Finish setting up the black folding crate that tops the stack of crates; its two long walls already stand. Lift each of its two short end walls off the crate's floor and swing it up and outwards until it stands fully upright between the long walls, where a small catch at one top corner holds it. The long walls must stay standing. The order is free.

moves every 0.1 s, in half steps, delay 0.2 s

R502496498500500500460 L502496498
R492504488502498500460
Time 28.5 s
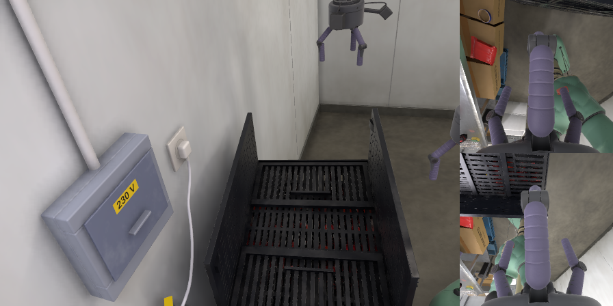C535 R562602485500600500459500591102e648526493 L595628387500600500459500591102e673532367

R476514470506492499460
R458540451510486500500 L502498498
R444566440512482501467
R442592438514480501500
R444606440516480502500
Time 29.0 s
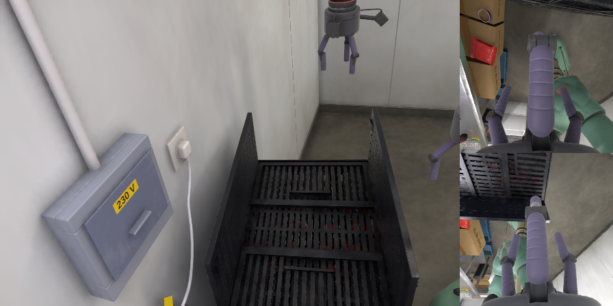C535 R556608479500600504454496589059e641529489 L595628387500600500459500591102e673532367

R449616443516480502500
R451620446516480502500
R452622448516478502500
R454624450516478502500
R455624453516478502500
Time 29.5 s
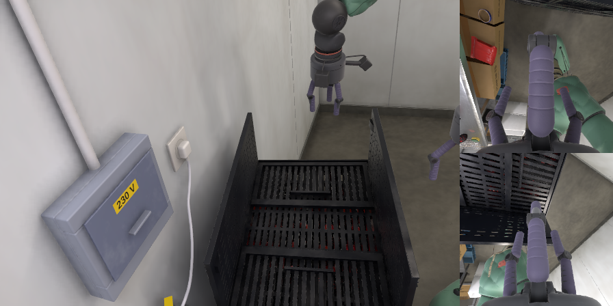C535 R544632468499599516441487580059e624540481 L595628387500600500459500591102e673532367

R457626453516478502500
R457624453516478502500
R457626453516478502500
R455624453516478502500
R455624453516478502500
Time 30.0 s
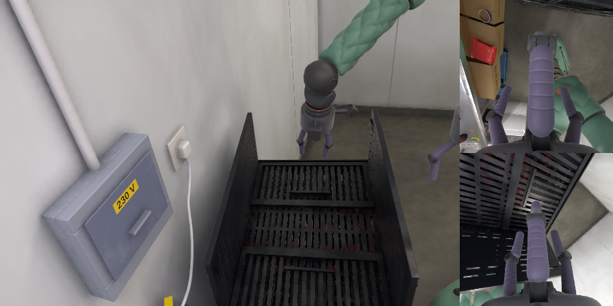C535 R534658458496596526430479568059e609557470 L595628387500600500459500591102e673532367

R455616453516478502500
R459604456516478502500
R463584463514480501500
R470564469514482503500
R478542479510486502500
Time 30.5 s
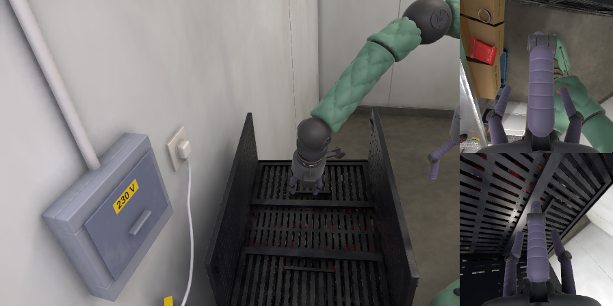C535 R525682449492593536420472554059e599579458 L595628387500600500459500591102e673532367

R489520487
hold
hold
hold
hold
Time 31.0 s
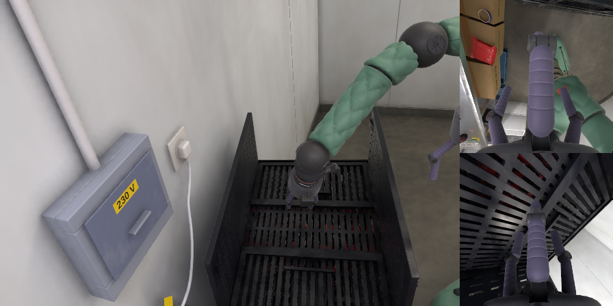C535 R522687446489591539418469548059e597586454 L595628387500600500459500591102e673532367

hold
R504494499
R504492499
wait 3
R504524511
R503552521
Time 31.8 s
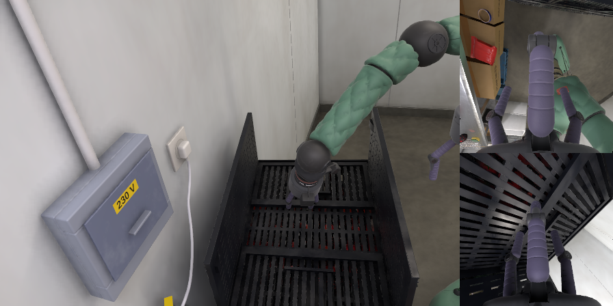C535 R522687446489591539418469548059e597586454 L595628387500600500459500591102e673532367

R506560528
R506544526
R506518528
R510502527
R507478522
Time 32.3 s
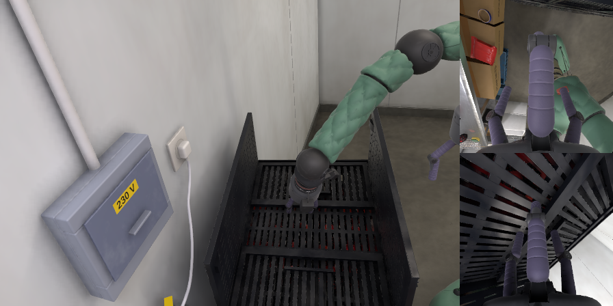C535 R523696451489591539418469548059e596591456 L595628387500600500459500591102e673532367

R505452515
R505424515502502500500
R506400520
R507386530504500499500
R511378543
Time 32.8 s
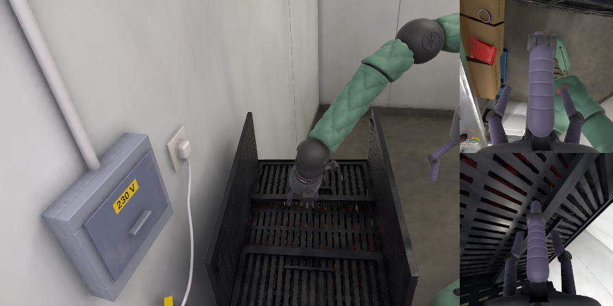C535 R524687454489591539418469548059e598583459 L595628387500600500459500591102e673532367

R513378558
R516384571504500499500
R519394586
R521406597506500499500
R523420608
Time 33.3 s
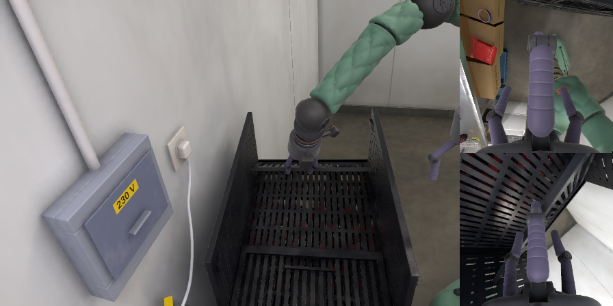C535 R526663465489591541418469548059e604565467 L595628387500600500459500591102e673532367

R525434614
R526452619506498499500
R526466619
R523478608
R519472588504500501500
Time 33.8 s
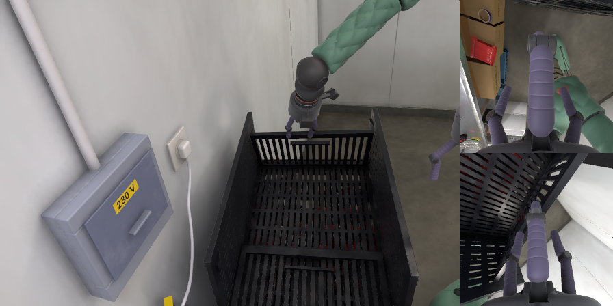C535 R530650487490590543418468547059e612554480 L595628387500600500459500591102e673532367

R517478570 L505496497
R514484555
R509490533
hold
hold
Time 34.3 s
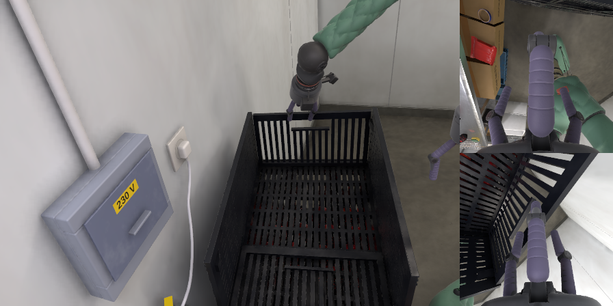C535 R533647502490589544418467547059e616551486 L595628387500600500459500591102e673532367

hold
R502470492
R499448479
R492448447497496503500
R487470413493492505500
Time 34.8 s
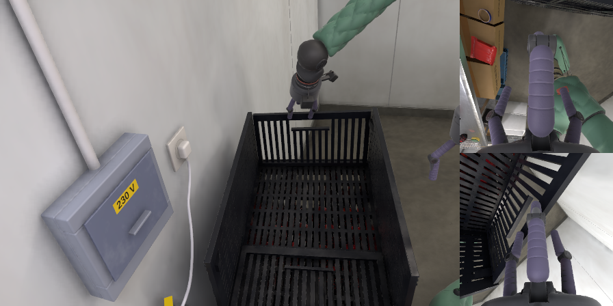C535 R533644501490589544418467547059e617549486 L595628387500600500459500591102e673532367

R482504389488486506500
R479530376484484507500
R478552374482482508500
R478562374481482510500
R479568376481482510500
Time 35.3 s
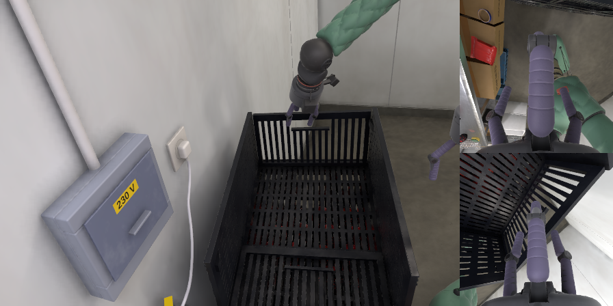C535 R528645480483592536415468542059e615550479 L595628387500600500459500591102e673532367

R481574379481482510500
R482576383481480510500
R482580383481480510500
R481580385479480510500
R481582385479482510500
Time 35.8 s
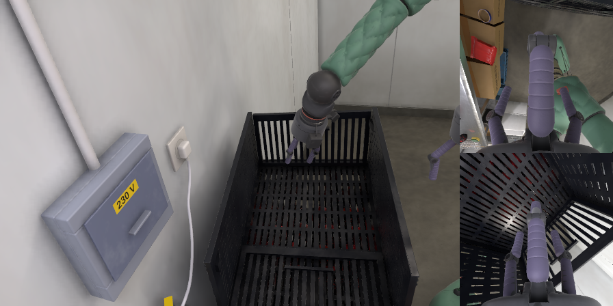C535 R524661455473594521412467535059e610557471 L595628387500600500459500591102e673532367

R481582385479482512500
R481580387481482512500
R483574396481480510500
R484564406481480510500
R487550421483482511500
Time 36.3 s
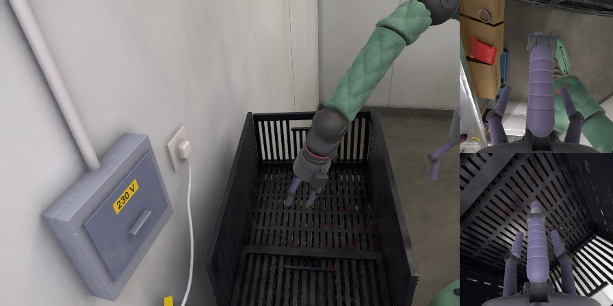C535 R519678432465594504410466528059e604569462 L595628387500600500459500591102e673532367

R490536438486486509500
R494520462490490506500
hold
R501500494
hold
